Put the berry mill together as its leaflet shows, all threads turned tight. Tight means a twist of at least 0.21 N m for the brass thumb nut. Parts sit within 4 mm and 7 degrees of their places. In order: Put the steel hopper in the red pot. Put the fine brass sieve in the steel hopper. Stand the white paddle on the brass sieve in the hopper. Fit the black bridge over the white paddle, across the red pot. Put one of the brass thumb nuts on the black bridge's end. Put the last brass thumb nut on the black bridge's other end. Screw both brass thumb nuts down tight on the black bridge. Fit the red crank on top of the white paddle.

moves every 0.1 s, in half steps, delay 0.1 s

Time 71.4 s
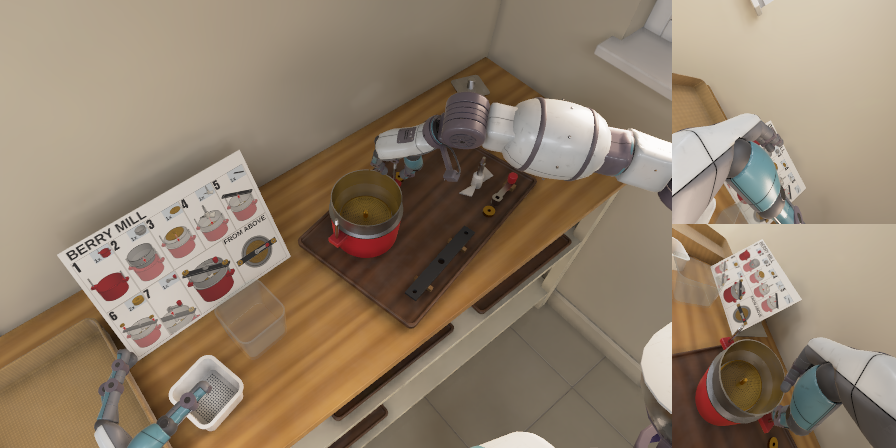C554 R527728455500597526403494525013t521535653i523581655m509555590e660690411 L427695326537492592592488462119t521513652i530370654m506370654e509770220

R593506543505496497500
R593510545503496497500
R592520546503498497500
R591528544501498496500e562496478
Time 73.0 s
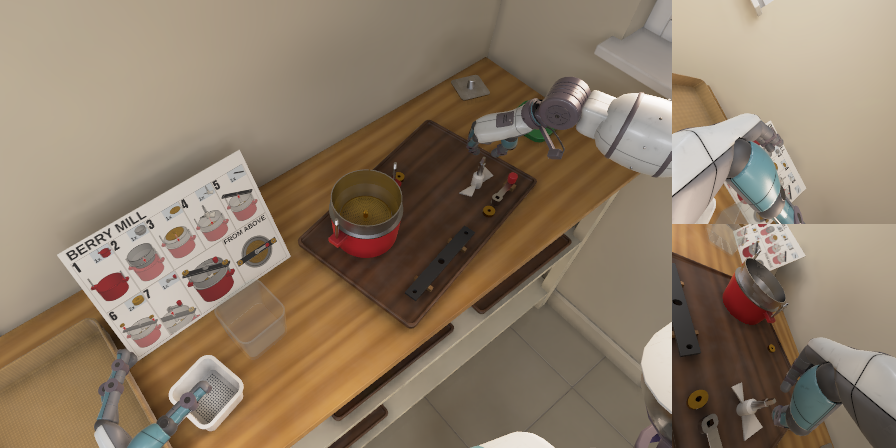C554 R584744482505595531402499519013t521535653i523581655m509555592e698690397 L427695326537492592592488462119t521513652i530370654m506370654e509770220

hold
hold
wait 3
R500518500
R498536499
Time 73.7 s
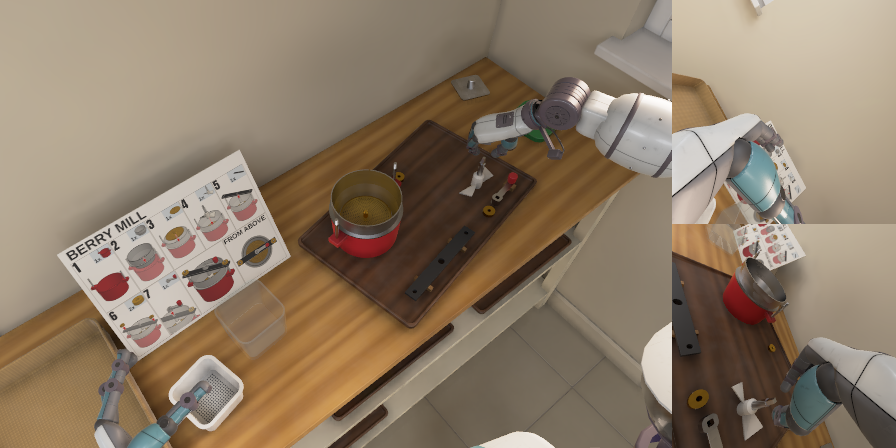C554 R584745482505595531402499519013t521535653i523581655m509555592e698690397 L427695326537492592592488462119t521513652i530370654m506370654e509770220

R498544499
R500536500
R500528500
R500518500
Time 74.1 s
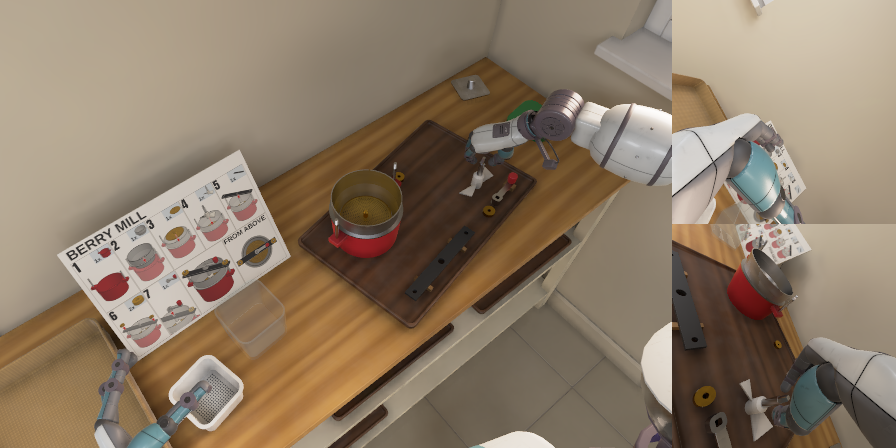C554 R584753482505595531402500519013t521535653i523581655m509555592e697694397 L427695326537492592592488462119t521513652i530370654m506370654e509770220

R500512500
R500510500
R498506499
hold
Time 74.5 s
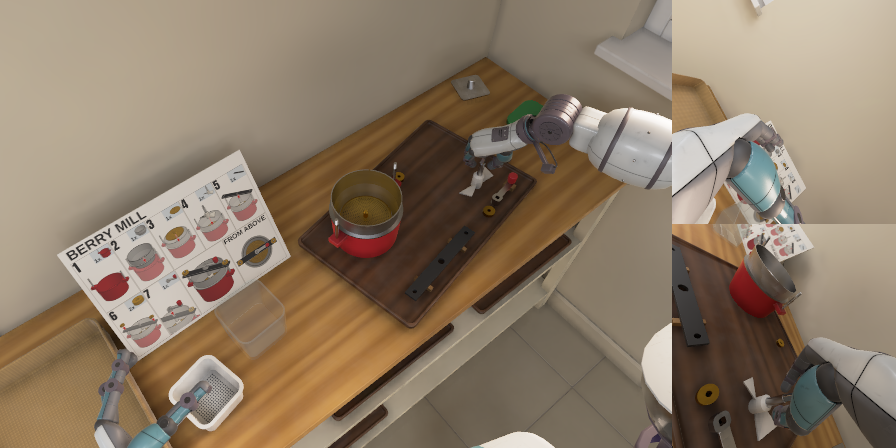C554 R583755482505595531402499519013t521535653i523581655m509555592e697695397 L427695326537492592592488462119t521513652i530370654m506370654e509770220

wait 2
Rt500504500i500496500
Rt500505500i501495500
R498500499t500505500i501494500
Rt500505500i501494500
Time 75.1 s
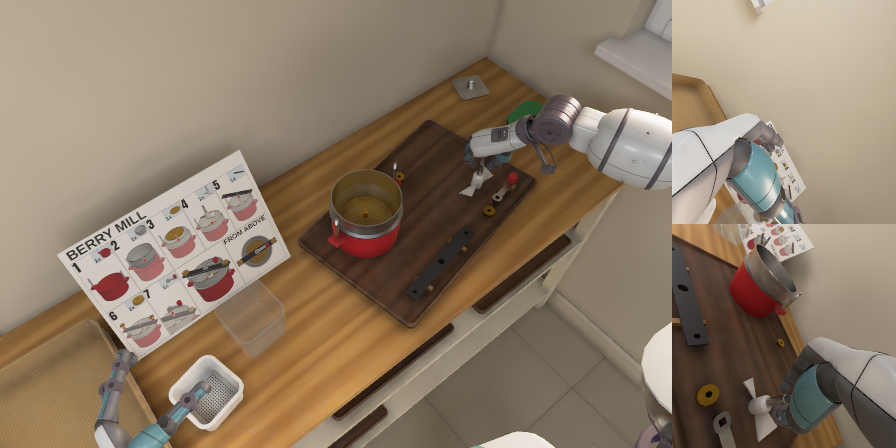C554 R583755482505595531402499519007t522539653i524578655m509555592e697695397 L427695326537492592592488462119t521513652i530370654m506370654e509770220

Rt500504500i500495500
Rt500505500i500495500
Rt500502499i500497499
Rt501509497i502491497m500499498
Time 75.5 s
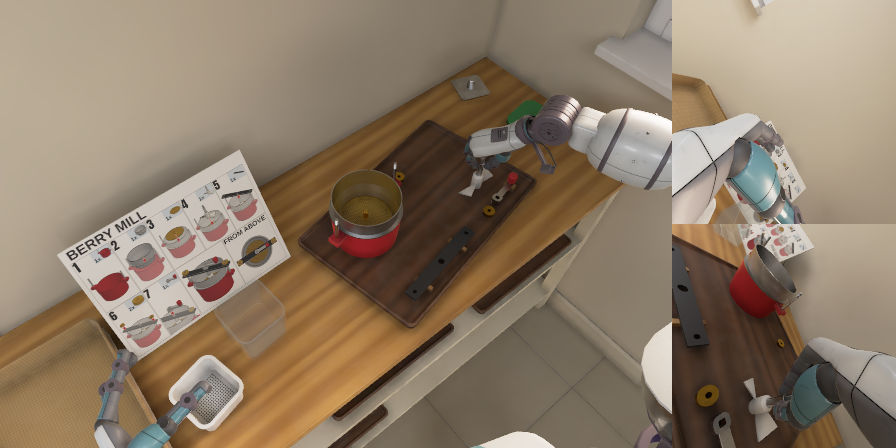C554 R583755482505595531402499519002t521542654i524573655m509555592e697695397 L427695326537492592592488462119t521513652i530370654m506370654e509770220

Rt502515495i503485494m500499496
R500496500t502517494i503483494e501490503
R500474500t501517494m500500496
R496446499m500500496
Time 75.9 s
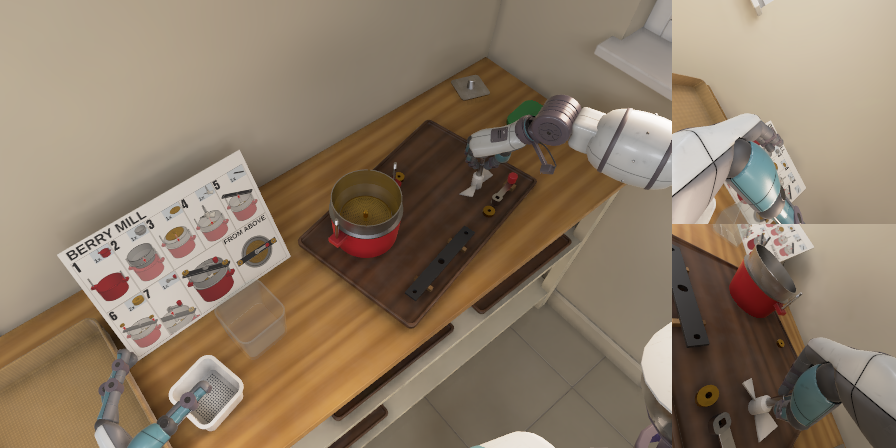C554 R583755482505595531402499519000t522543653i525571655m509554589e697694397 L427695326537492592592488462119t521513652i530370654m506370654e509770220

R480424489m500500496
R460418481m500500496
R438420472
R427428466t503516495m500500496e462472526
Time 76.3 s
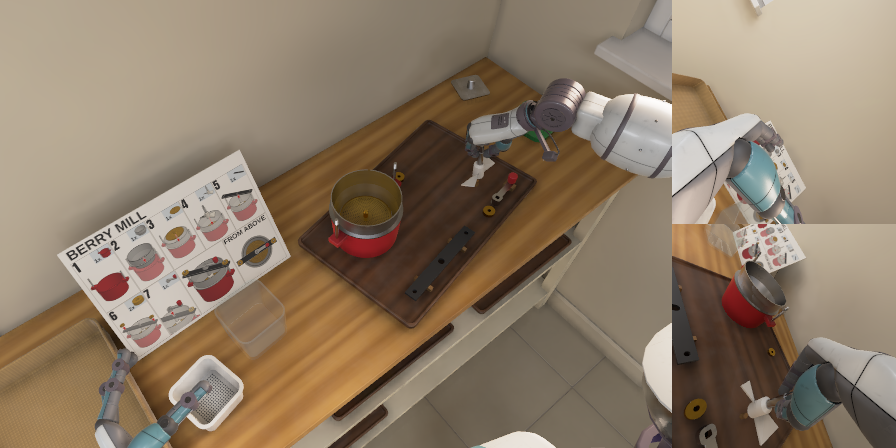C554 R577739479505595532402499519000t521544652i525572655m509554583e694688400 L428695326537492592592488462119t521513652i530370654m506370654e509770220

R424430463e457472528
R424430463500498500500e453474527
R422434460m500501498e449478528
R423428465e445474527
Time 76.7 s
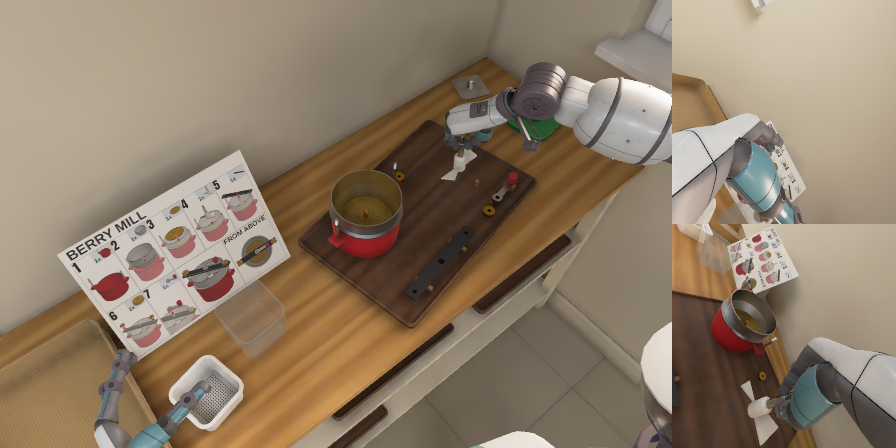C554 R561724471505595531402499518000t521544652i525572655m509554580e685683406 L427695326537492592592488462119t521513652i530370654m506370654e509770220

R422434462e441474527
R418438461e437474526
R413456457e431480524
R407468455e426486522
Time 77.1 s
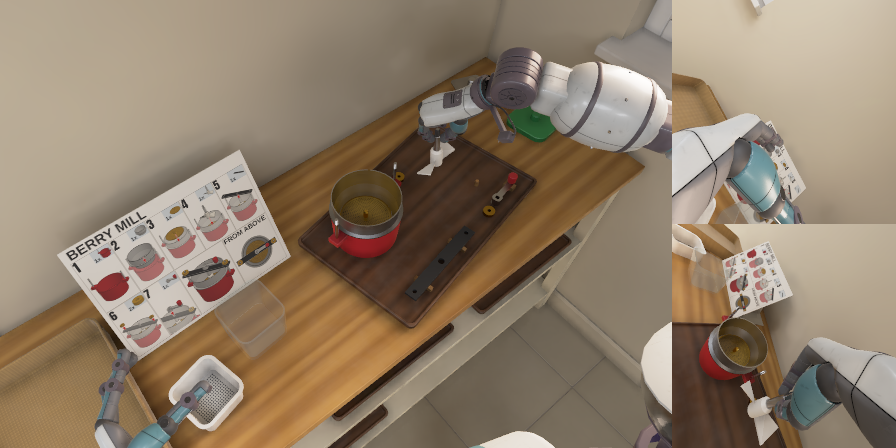C554 R546711464505595531402499518000t521544652i525572655m509555579e675679410 L427695326537492592592488462119t521513652i530370654m506370654e509770220

R404486452e421494519
R402498452e417498515
R402502452502498501500e417498511
R408510454e420504508
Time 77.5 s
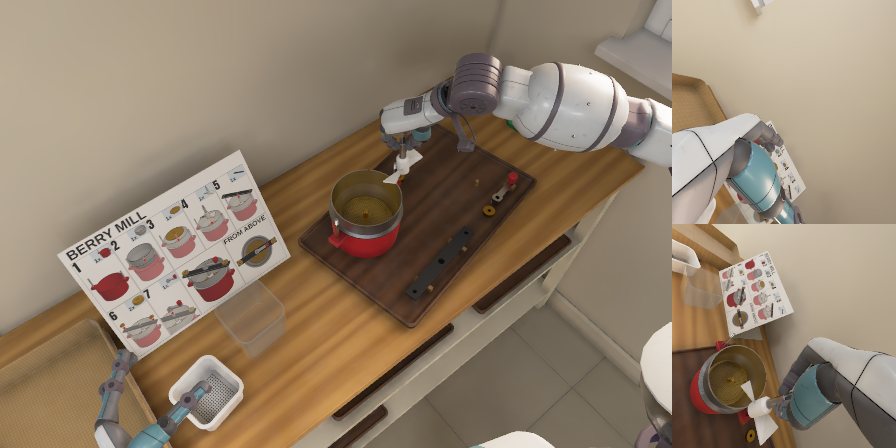C554 R522707452505595531402500518000t521544652i525572655m509555579e653676415 L427695326537492592592488462119t521513652i530370654m506370654e509770220

R431526465e440512504
R457542478t504516495m500501500
R482540490
R497530497
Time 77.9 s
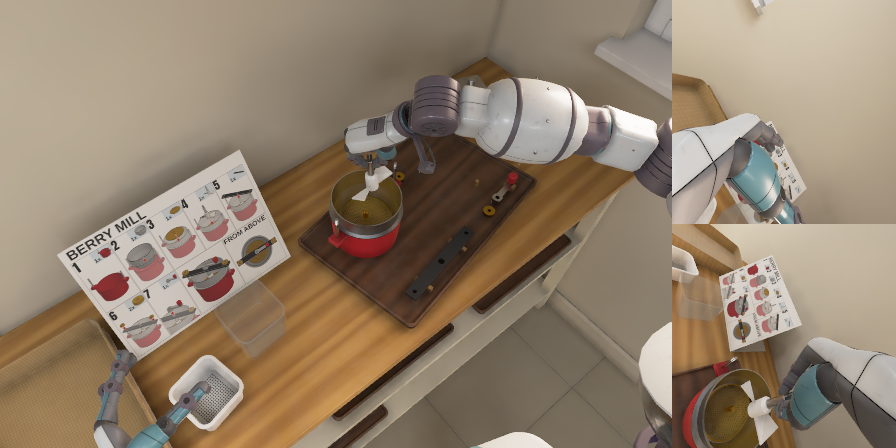C554 R509714446505595532401500517000t521544653i525572655m509556579e644680415 L427695326537492592592488462119t521513652i530370654m506370654e509770220

R502520501
R500516500
hold
R500502500
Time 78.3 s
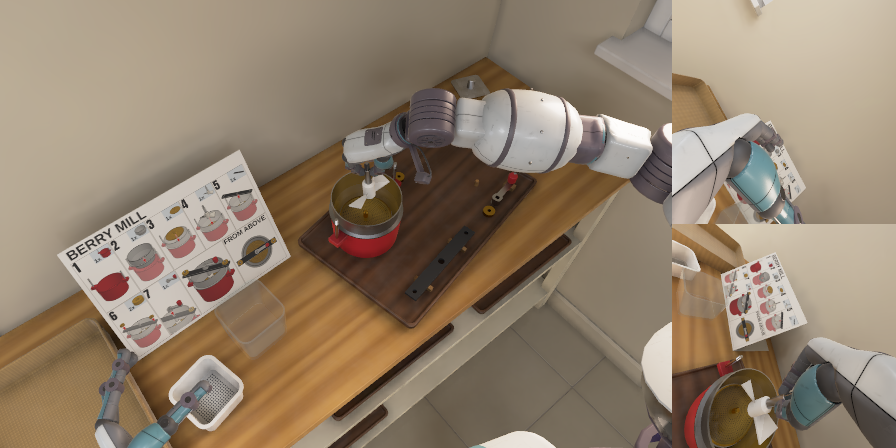C554 R509718446505595532401499517000t522544653i525572655m509556579e644682415 L427695326537492592592488462119t521513652i530370654m506370654e509770220

hold
hold
hold
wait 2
R502522501499504508500
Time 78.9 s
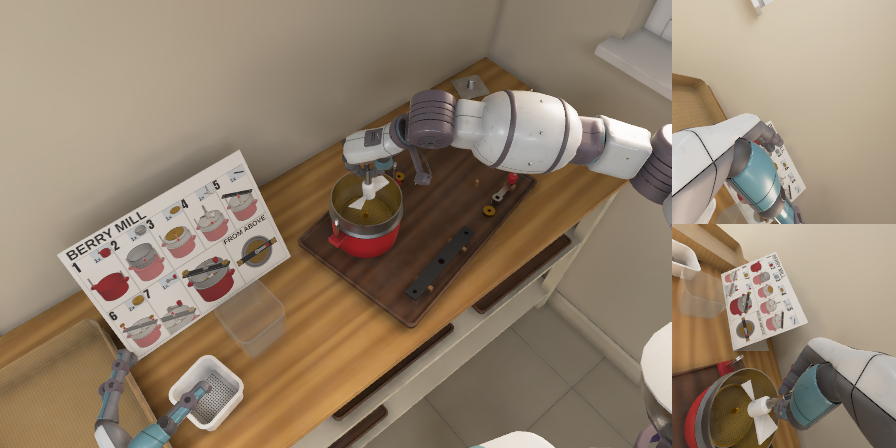C554 R509718446505595532401499517000t522544653i525572655m509556579e644682415 L427695326537492592592488462119t521513652i530370654m506370654e509770220

R506544502501508517500
R506556502502506513500
R503548503502502507500
R500538500e506516494
